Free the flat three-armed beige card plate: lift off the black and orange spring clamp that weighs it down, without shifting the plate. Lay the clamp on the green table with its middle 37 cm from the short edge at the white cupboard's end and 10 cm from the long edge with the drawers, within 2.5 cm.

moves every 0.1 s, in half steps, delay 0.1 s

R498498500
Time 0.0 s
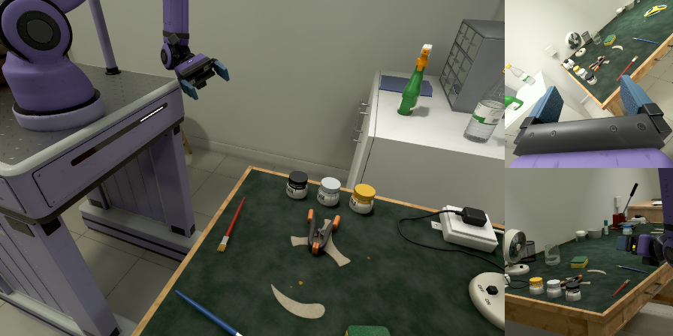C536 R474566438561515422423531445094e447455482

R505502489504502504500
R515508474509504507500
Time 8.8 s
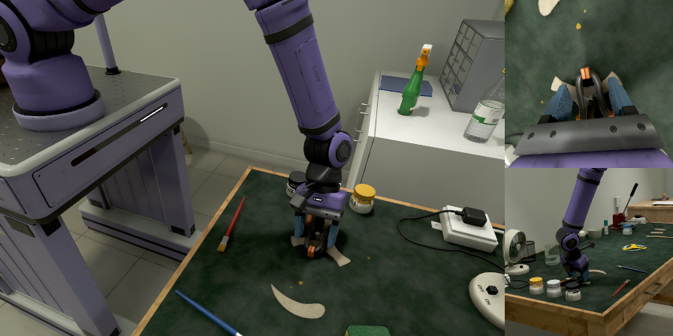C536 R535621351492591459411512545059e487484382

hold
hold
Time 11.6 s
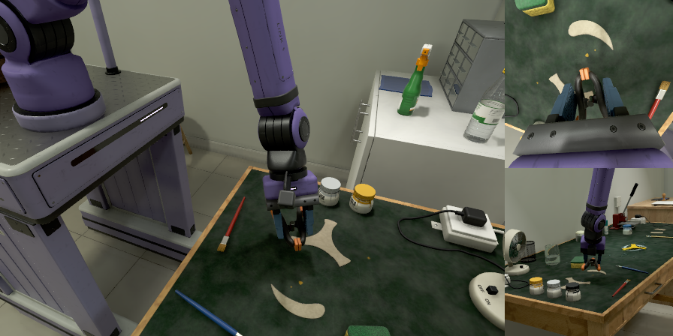C536 R521606343515591462401512490044e477465384

R472498487500470502500e477490456
R470500485500470502500
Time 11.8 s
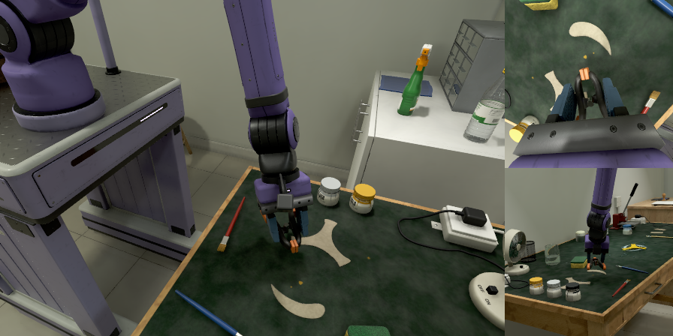C536 R518606342518592464403510478044e477464384

R470498485500468500500
R470498485502464500500
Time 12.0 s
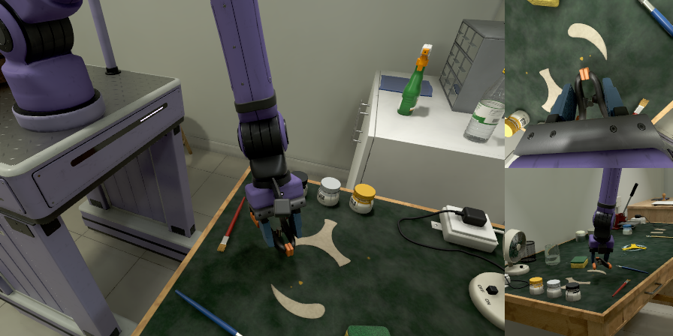C536 R515606340521592467406510467044e473462377

R472500485502464500500
R472502487500464500500
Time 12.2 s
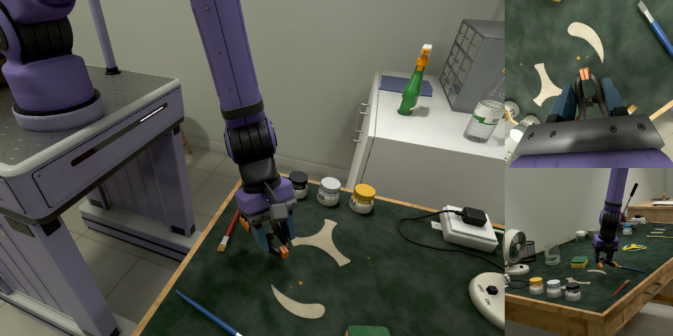C536 R512606338526592471412510455044e467462366

R470502485498466500500
R468504486500466500500
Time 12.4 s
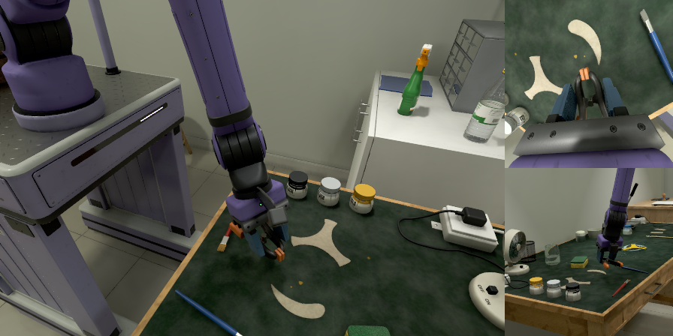C536 R509607336529592474419510443044e462462358

R470506487500464500500e445512428
R470508487500466500500e443516428
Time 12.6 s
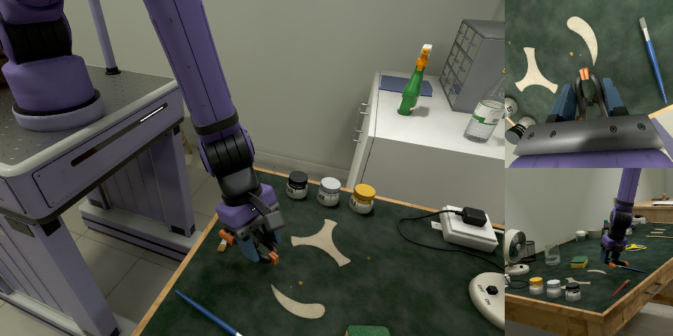C536 R505607335532592478427509433044e456462351

R468510488500466500500e442520432
R470510487500468500500e445520440
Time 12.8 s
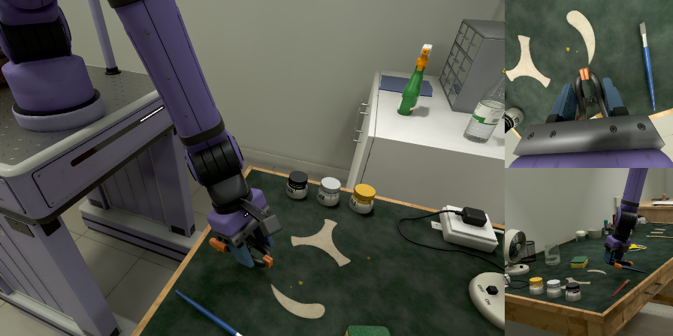C536 R502609333535592482436509423044e450464343

R472510487500468500500e447522446
R473516489500470500500e452526447
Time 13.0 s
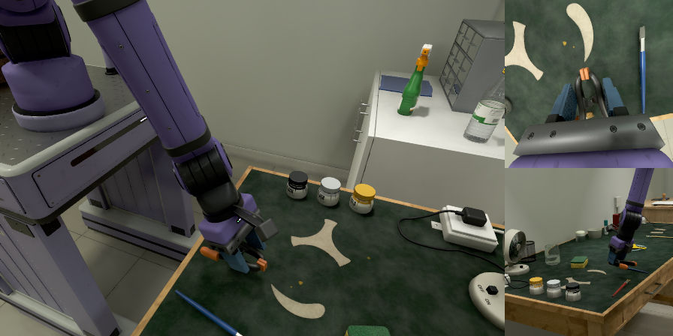C536 R499610332536592487446509416044e444466336

R475520489498472500500e456530451
R479530490498480500500
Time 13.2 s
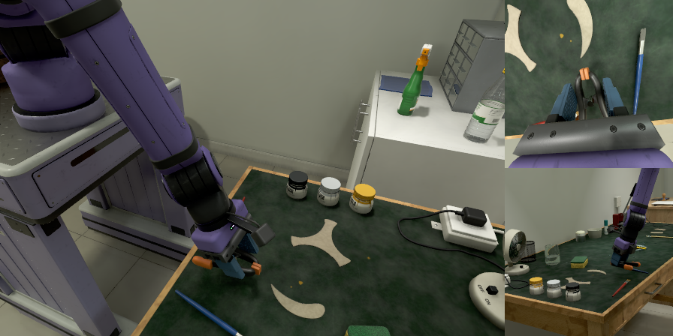C536 R496612330538592491456509410044e439469331

R487540493500490498500
R492542499e484552464
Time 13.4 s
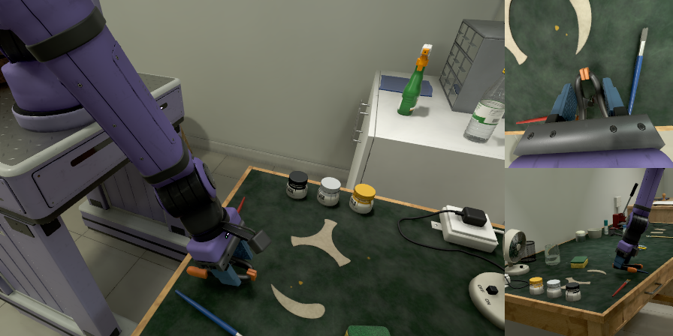C536 R494616329538592493462508408044e435473326

R496530500500498500500e489540473
R498516502e494522487
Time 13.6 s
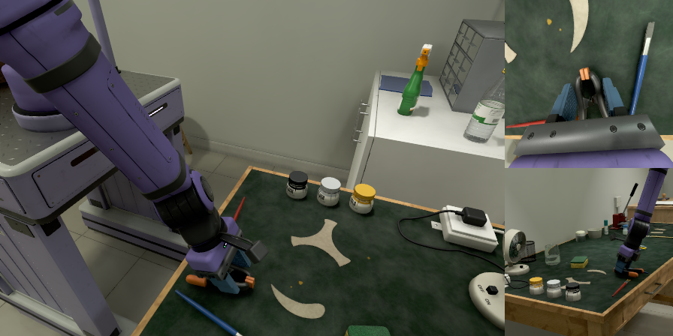C536 R494621329539592493463509407044e433479322

hold
hold
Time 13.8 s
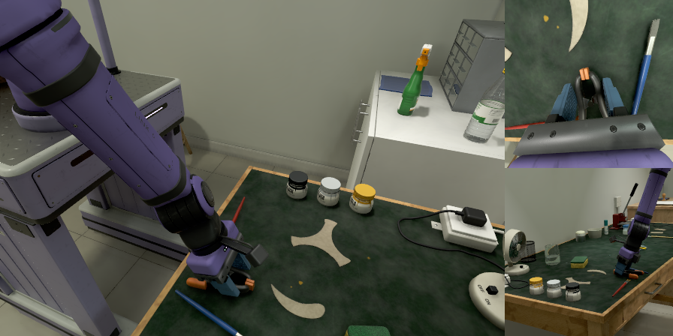C536 R494623329539592493464508407044e433481320

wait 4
R500498504
hold
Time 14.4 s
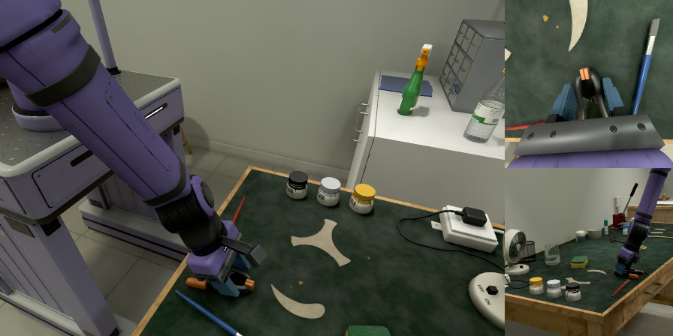C536 R494623329539592493464508407044e433481320

hold
R498496502500500500512
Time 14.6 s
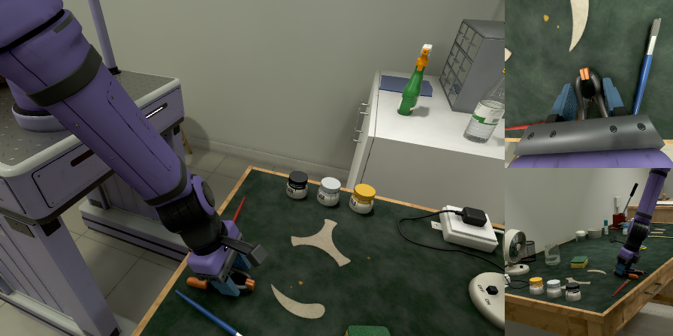C536 R494623329538592493464508407044e433481320

hold
hold
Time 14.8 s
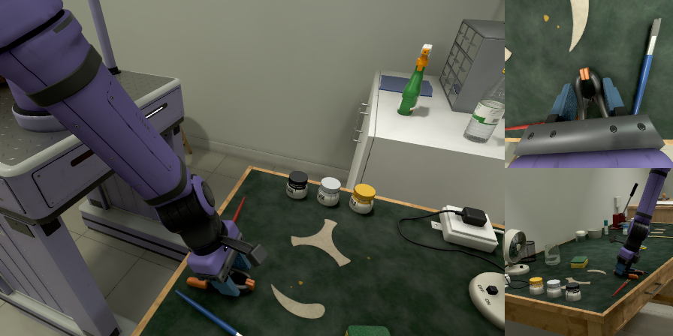C536 R494622329538592493464508407054e433481320

R500484500
R498462498500500500509e485470508
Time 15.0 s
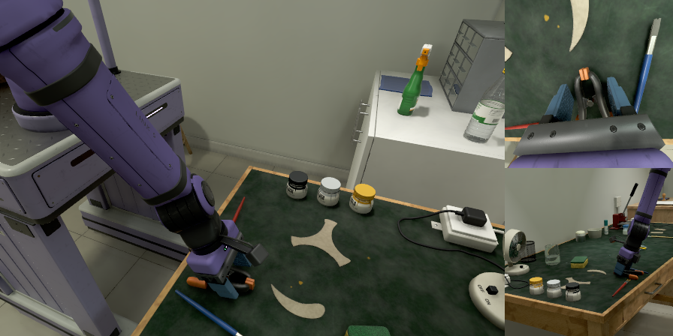C536 R494622329538592493464508407056e433481320

R492438503e469452512
R487424510500500500518e468434522
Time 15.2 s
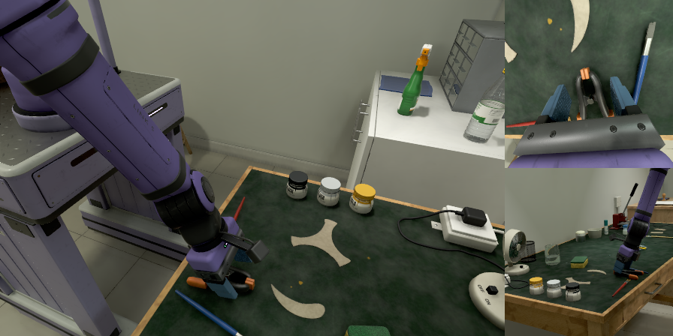C536 R494619329538592493464508407065e431478321

R480414518e472420537
R471414527500500500510e471416546
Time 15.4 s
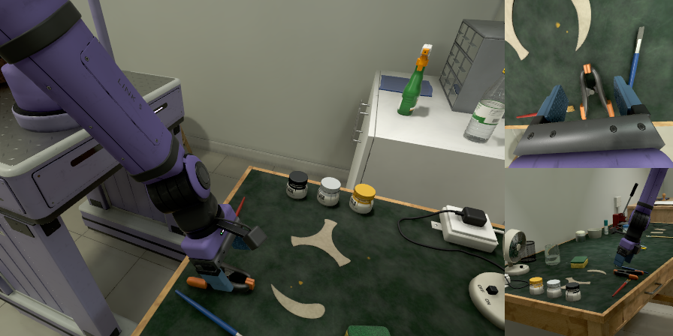C536 R493610329538592493463508407083e428471323

R469424528e473424545
R476442523e480442539
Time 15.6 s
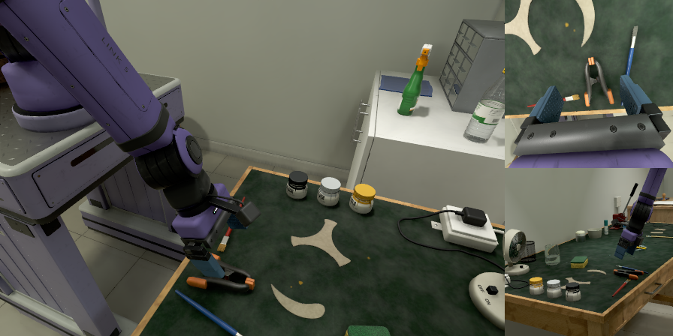C536 R489601332538592493463508407093e424461328

R486464516e489466525
R493484509e495486511
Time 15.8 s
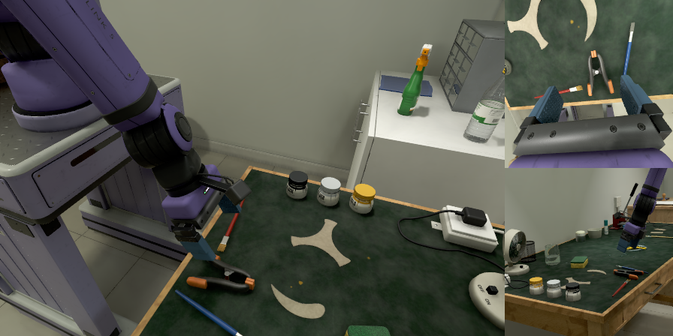C536 R487594334538592493463508407093e421455332

Re500498502
R500498502
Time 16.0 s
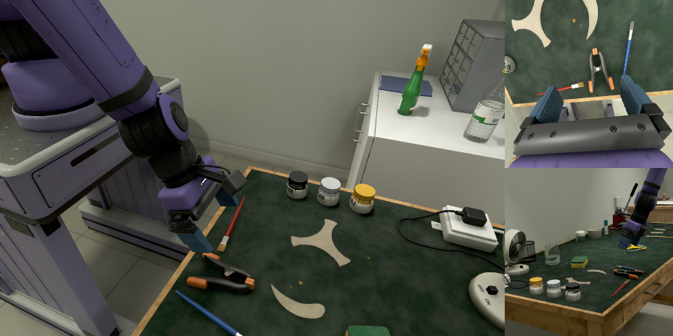C536 R486592335538592493463508407093e421453334

hold
hold
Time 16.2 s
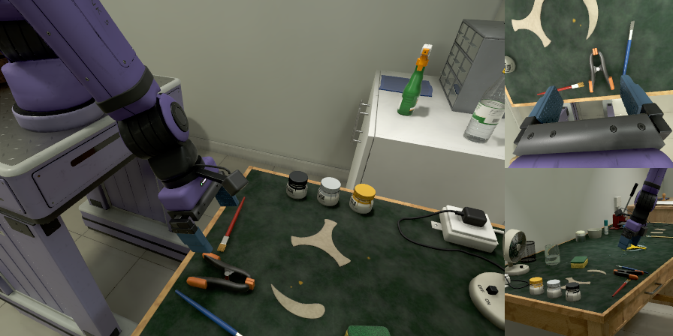C536 R486593335538592493463509407093e421453334

hold
hold
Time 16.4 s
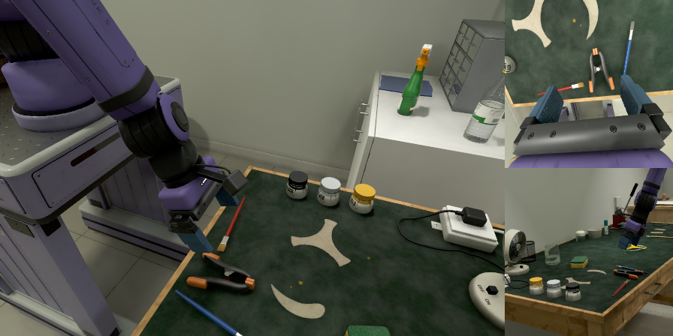C536 R486592335538592493463509407093e421453334

hold
hold
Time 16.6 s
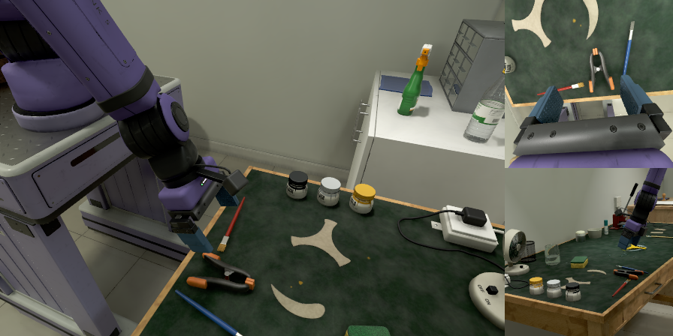C536 R486592335538592493463509407093e421453334

hold
hold
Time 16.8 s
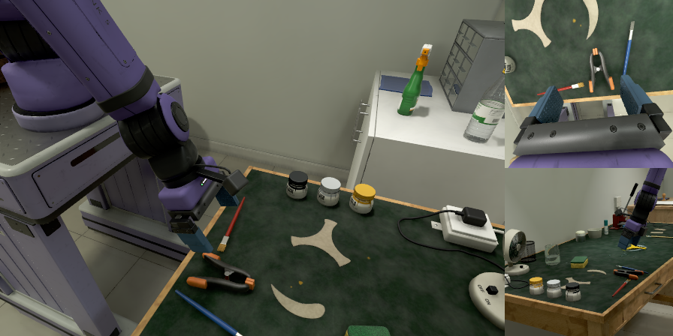C536 R486592335538592493463509407093e421453334

done
